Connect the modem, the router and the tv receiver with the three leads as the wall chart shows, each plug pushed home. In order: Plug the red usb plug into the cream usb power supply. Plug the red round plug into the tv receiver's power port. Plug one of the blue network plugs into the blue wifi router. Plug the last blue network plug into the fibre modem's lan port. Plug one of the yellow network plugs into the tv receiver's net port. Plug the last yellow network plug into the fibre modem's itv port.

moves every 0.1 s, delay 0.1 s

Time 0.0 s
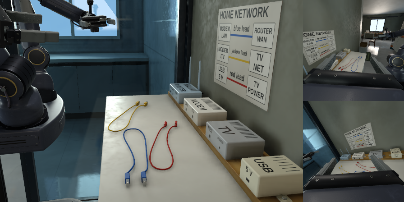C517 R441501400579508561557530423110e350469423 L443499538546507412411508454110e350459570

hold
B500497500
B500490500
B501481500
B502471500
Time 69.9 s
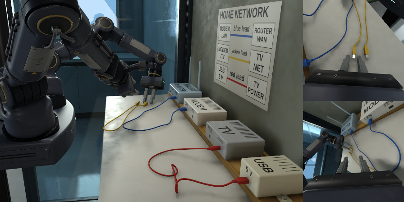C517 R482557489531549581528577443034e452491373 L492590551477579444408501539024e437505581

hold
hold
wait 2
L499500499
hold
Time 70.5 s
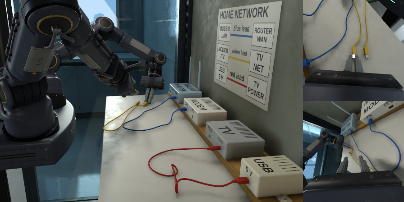C517 R482557489531549581528577443034e452491373 L492590551477579444408501538007e437505581

hold
R500501502 L500491496500502498500
R501503504 L500483492499504496500
R501505506 L501478486498508492500e494490499
R501505506 L501481482496512490500e494494500
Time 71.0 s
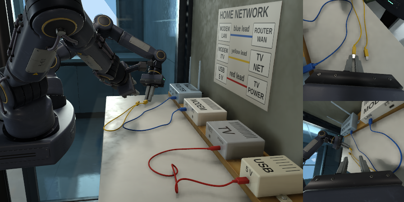C517 R482558490531549581528577443034e453492374 L492586549478580444409505542007e436503580

R502506507 L503483478495514488500
R502506507 L503486475493514488500
R502506508 L502488473492514488500
R503507509 L502489474492514489500
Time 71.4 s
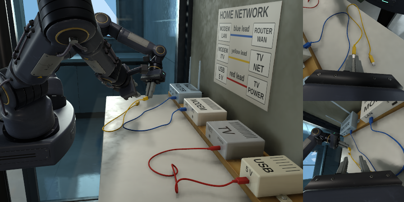C517 R483561493531549581528577443034e458495376 L494580540480579442421523557007e435500580

R503507510 L502490474491514489500
R503508510 L502491472490515490500
R503507510 L501491472489514491500
R503507509 L501491472489514492500
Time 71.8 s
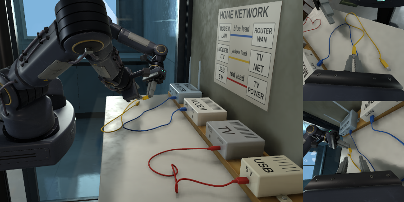C517 R485564497531549581529577443034e464500379 L495576528479574436439542568007e436502580

R502506508 L501492472489514492500
R502506509 L501493471488514493500
R502506508 L500494474488513494500
R502506509 L500495478490511496500e513519497
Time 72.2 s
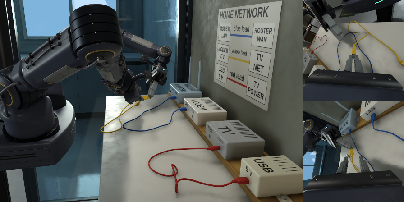C517 R486567501531549581528577443034e469504382 L495573517473565429458558570007e440507579

R505508515 L500496486493507497500
R507511521
R507513522
R505510517
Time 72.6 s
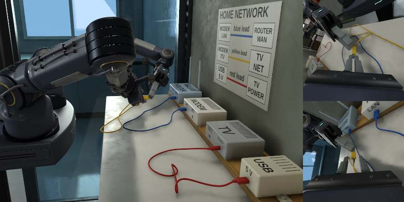C517 R489571508531549581528577443034e476509388 L496572512469560427466565568007e443512578

R503505509
hold
hold
hold
R500499500500499499492
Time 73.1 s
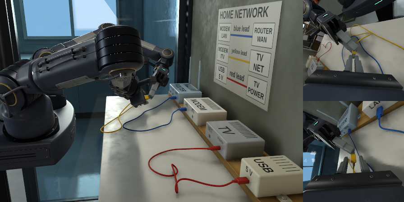C517 R490573511531549581528577442034e479513392 L496572512469560427466565568007e443512579

R501500501499499499466
R501500500499499499500
R500499500
hold
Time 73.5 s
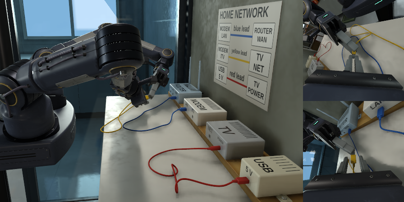C517 R491573511530550581530576442034e479512393 L496572513469560427466565568007e443512579

hold
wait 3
L499499499500500500515
L499499499500500500510
hold
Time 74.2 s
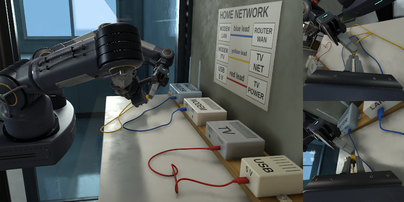C517 R491573511530550581530576442015e479512393 L496572512469560427466565568007e443512579

hold
hold
hold
R499500498 L499499501501500500507
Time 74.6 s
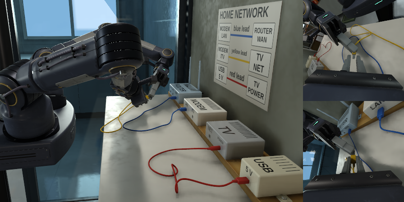C517 R491573511530550581530576442015e479512393 L496572512469560427466565568017e443512578

R498500490498501499500 L500497504
R497500480495502498500 L501494507501499501500
R501501470491503498500e481465494 L501492509502497502500
R506502462489504497500e474457494 L501492509504495503500
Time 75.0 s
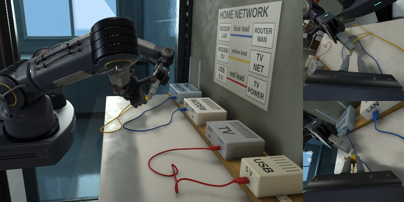C517 R490573506533553578530573438015e477509391 L496571514469561427465564568024e443511578

R512502455487504497500 L500492509505494503500
R516503449486505496500 L499492508506494504500
R519503447485505496500 L498492508505494504500
R522504444483506495500 L498492508505494504500
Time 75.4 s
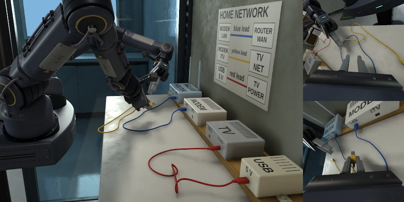C517 R496575487540564565529559424015e465491388 L496568518472565429456557570024e441507578

R524504445483506495500 L497493509505493504500
R526504445483506495500 L496492508504494504500
R528505446484506495500 L495492507504494504500
R530505446484507495500 L494492508504494505500
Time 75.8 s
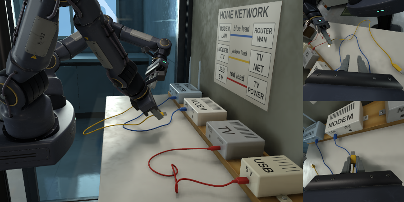C517 R506577464549574545526537411015e451476392 L495565521474567431447550568024e438502578

R530506450484506495500 L493493508504494505500
R530506455485505495500 L493493507504494505500
R530507462487505495500 L493493506504494505500
R530508468488505495500 L493493505503494505500
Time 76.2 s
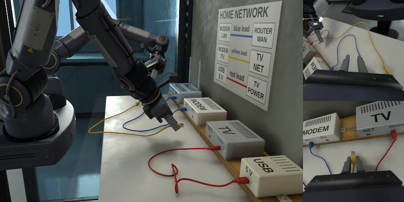C517 R519579445557578525520516403015e449471398 L493562524475570433437541566024e435498578

R528508476489504496500 L493494505502495505500
R525507484491503497500 L493495504502496504500
R520507492495502498500 L495497503502497502500
R515506496498502499500e514507509
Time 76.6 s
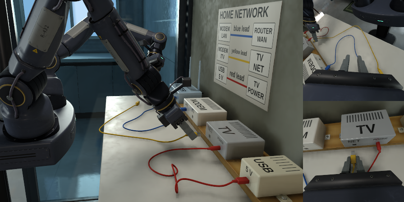C517 R530583436562578511516502401015e455474402 L491560526475570433430535563024e432495578

R509503498499501499500e508504507 L499499500500500500500
hold
hold
L499499499
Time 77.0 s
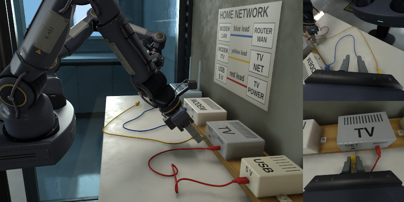C517 R534584435563577509515500401015e458475404 L490560527476571434430535562024e431494578

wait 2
R502498501
R505497501
R506498501
R506499502
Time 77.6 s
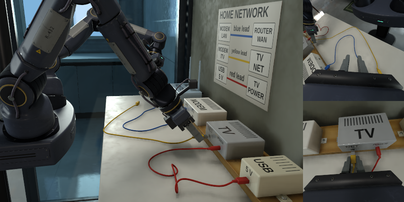C517 R535584435563577509514500401015e458475405 L490560526476571434430535563024e431494578

R506500501
R508499501
R510499501
R511499502
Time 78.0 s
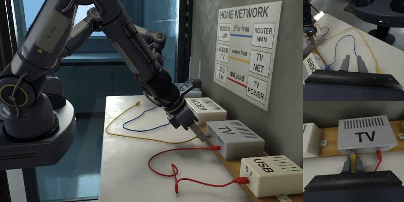C517 R538583436563577509515500401015e459476407 L490560526476571434430535563024e431494578

hold
hold
R501499500
R498499499
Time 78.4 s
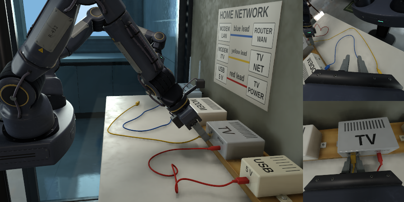C517 R539583436563577509514500401015e460476410 L490560526476571434430535563024e431494578

R497499499
hold
hold
R498499500500500500517 L497501510502497501500
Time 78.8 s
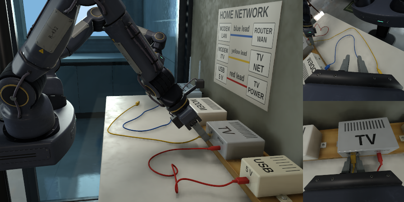C517 R539583436563577509515500401015e460476408 L491560527476571433430535562024e431494578

R499499500 L495503521504493503500
L493506531506490505500
L493508536507488505500
L492511541508486507500e488498508
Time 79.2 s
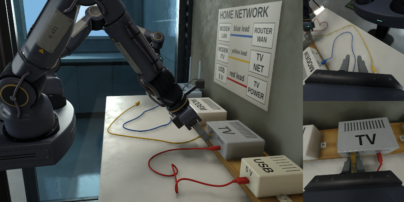C517 R539583436563577509515500401017e460476408 L489561534478573435424529558024e428492580

R498498500 L491513544508485508500e489500509
R493491501 L491515542508486508500e492502507
R488482502 L492516539507487508500
R480475506501500500500 L492517534506488508500
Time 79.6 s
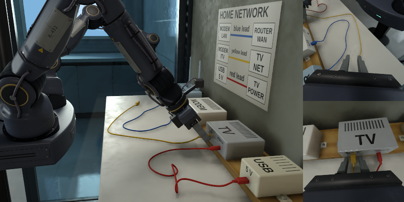C517 R539582436563577509514500401032e459475409 L486567551483578439411515544024e423492583

R474473510503500501503 L494518527504489507500
R468473517504500501500 L495519518503491506500
R465473522504500501500 L497517510503493504500
R460474528504500501500 L499511504502496502500
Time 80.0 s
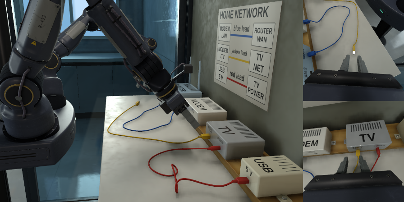C517 R529572440563577512515503401035e447466412 L484574562484580442405503530024e423494585

R459476531505500501500 L499504501
R458480532505500501500
R459482534505500501500
R458484536504500501500
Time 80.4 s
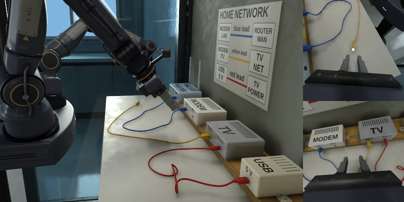C517 R513562453562577517514510402035e433460411 L484577564485580442404501527024e424495585

R460485536504500501500
R459486537505500501500
R459487538505500501500
R460488538505500500500
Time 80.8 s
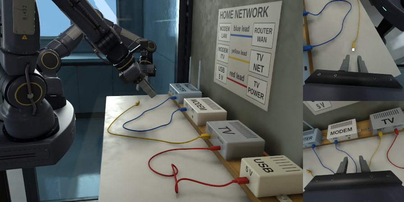C517 R496555468561576522514516402035e425458409 L484577564485580442404501527024e424495585

R461489539505500500500
R461490537505500501500
R462491537505499501500
R465491534504499501500
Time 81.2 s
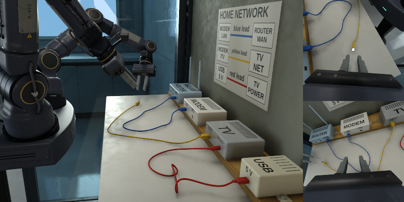C517 R480551484561575527514523404035e423458411 L484577564485580442404501527024e424495585

R469493531504500500500
R472494528503500500500
R476495524503500500500
R480496519
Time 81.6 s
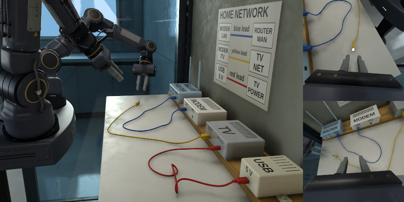C517 R467548497561574531514528405035e424457418 L484577564485580442404501527024e424495585

R485497515502500500500
R491498509
R496499503
hold
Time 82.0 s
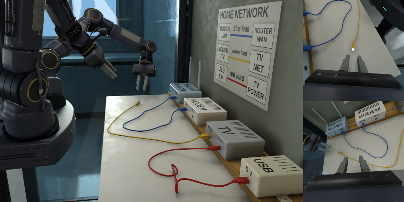C517 R461547504560573532514530406035e424456423 L484577564485580442404501527024e424495585

hold
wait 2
R500499498 L499499498
hold
hold
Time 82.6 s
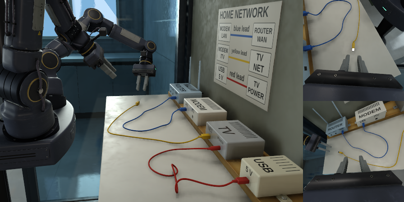C517 R461547504560573532514531406035e424456423 L484577564485580442404501527024e424495585

hold
L498506492
L496513485500499500500
L495518481
L496517483500499500500
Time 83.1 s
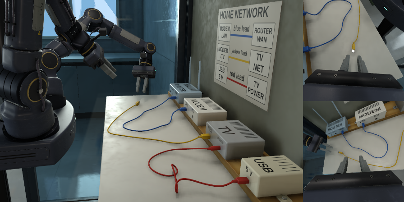C517 R461547504560573532514531406035e424456423 L483580561485580442404501526024e424495585

L497517485
L498515489501499500500
L498513493
L498510496
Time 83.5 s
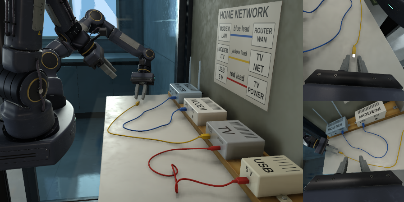C517 R461547504560573532514531406035e424456423 L482587555485580442403500525024e425497585

L499505498
hold
hold
L499499500500500500476
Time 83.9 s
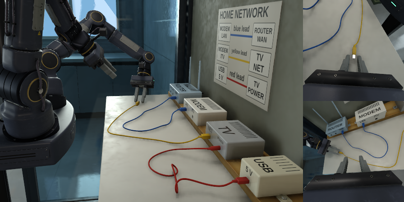C517 R461547504560573532514531406035e424456423 L482590554485581443403500525024e426498585

hold
L499500499
hold
hold
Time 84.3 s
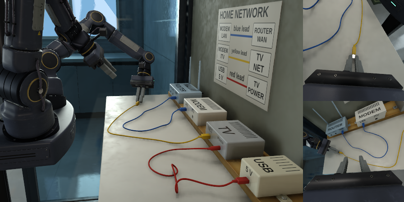C517 R461547504560573532514531406035e424456423 L482590554485580442403500525007e426498585

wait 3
R500501499 L500492497500502498500
R501502500 L500485494500504495500
R502503500 L501482490500508491500
R502504500 L501485488499512488500
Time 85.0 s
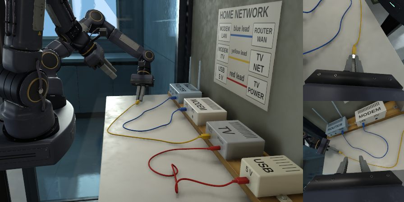C517 R461547504560573532514531406035e424456423 L482587553486581443404503528007e425496585

R502504500 L501488487498514486500e491496503
R502504501 L502489486497514486500e491498505
R502504501 L502490484496514486500
R503505501 L502491483495514486500
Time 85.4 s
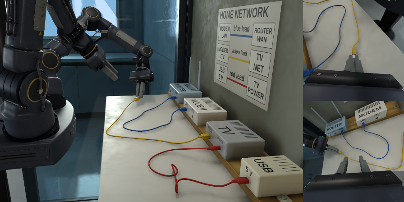C517 R462549505560573532514530406035e425457425 L483582548491582443413521544007e421493585

R503506501 L501492483494514487500
R503505501 L501491483493514487500
R503505501 L501492483493514488500
R503506501 L501492482492514488500
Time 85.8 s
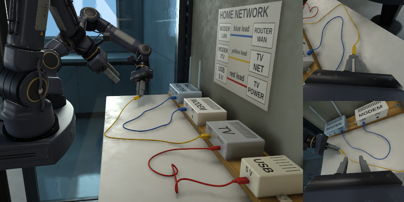C517 R464552505560573532514530406035e427457428 L483579542494578438429540558007e420494587

R504506502 L500492482491514489500
R504506502 L500492481489514489500
R504506501 L500492481489514490500
R504507501 L500493482488514491500
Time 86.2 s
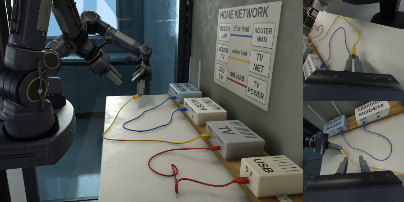C517 R466554506560573532514531406035e428457431 L484576535493571430450558564007e420499590

R504506501 L499492481488514492500
R504506502 L499493481487514493500
R504506501 L499493481487514494500
R503506501 L498493481487514495500e516528502
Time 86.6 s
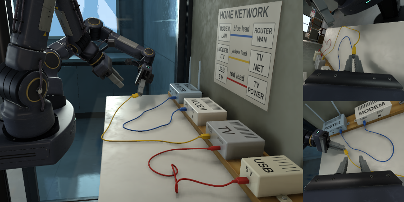C517 R468557507560573532514530406035e430458434 L484573527486559420470574560007e423507592

R503505501 L498492481486514496500
R503505502 L498493482486514497500
R504504501 L498494483486514498500
R503505501 L498493483486514499500
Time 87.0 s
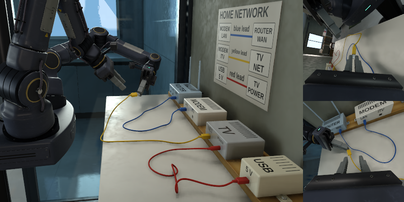C517 R469560508560573532514531406035e432459437 L484571520472544415486586549007e430518592

R503504501 L498493482486515500500
R504505502 L498494484487513500500
R509511504e506504514 L498496490491508500500
R514518507e511508521
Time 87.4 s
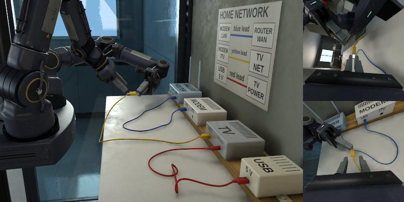C517 R471562509560573532514531406035e433460439 L483568514455527415495594533007e439528588

R515519508e513509521 L499499499500501500500
R512514506e512508515
R506507503e507504508
Re503502503
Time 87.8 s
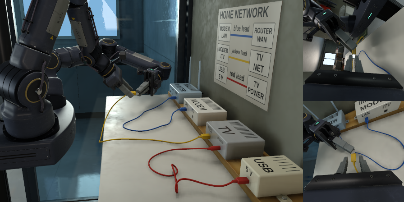C517 R477569512560573532514530406035e437463447 L483568513452524416496595530007e440530587

hold
hold
R500499498500499500491
R501498498500499500465
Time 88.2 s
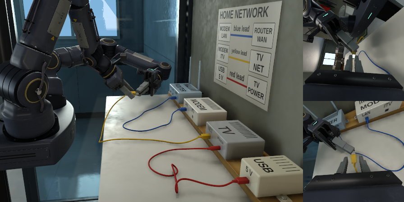C517 R478570513560573532514531406035e438463448 L483568513452524416496595530007e440530587

hold
hold
hold
hold
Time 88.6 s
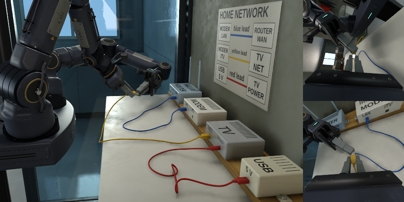C517 R478569513560573533515530406016e438463447 L483568513452524416496595530007e440530587

hold
L499499499500500500514
L499499499500500500510
hold
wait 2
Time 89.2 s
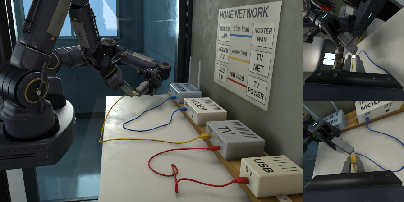C517 R478569513560573533514530406015e438463447 L483568513452524416496595530017e440530587

hold
R499500497 L500499500501499500507
R500501491499500500500 L503498505503497501500
R503503483497500500500 L507497511506494502500
R512505476496500500500 L509497513510491503500
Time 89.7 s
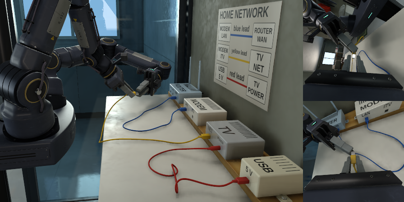C517 R478570511560573532514530406015e438463447 L483568514453525415495595531017e440529587

R521506472495500499500 L509498512512490504500
R531508467494500499500 L508498511513489506500
R537509465493500499500 L508498511513488507500
R542510465492501499500 L508498511512488508500
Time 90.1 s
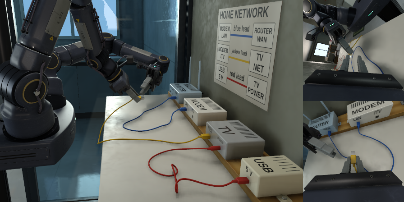C517 R486572501560575527515523404015e441463442 L487567519463536414484588544024e437522588

R544510466492501499500 L507498511511489509500
R545511469492500498500 L507497511510489510500
R543510474492500498500 L507496511509489510500
R540510480493500499500e515510509 L508497512509489510500e497491499
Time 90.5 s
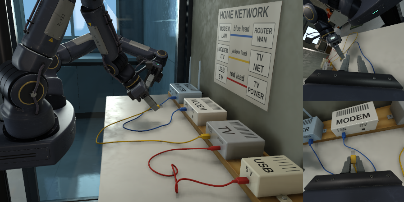C517 R504577487562577518515512402015e448466439 L491566524472546416465577553024e434514588

R537509484494500499500e514510511 L507497512508489511500
R532509488495500498500e514511511 L507496511507488512500
R527508492496500498500 L506496510505489512500
R523506497 L504497506503493508500
